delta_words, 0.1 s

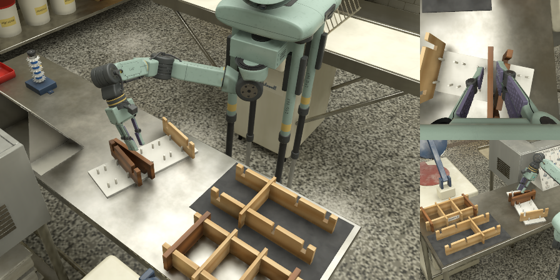R -241 927 1046, 34 89 -30, -65 0 -76, 25. Base. Camera 1921, 1 66 75, 100 -1 0

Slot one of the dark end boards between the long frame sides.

R right 1 down 4 tipaway 0 B500500500
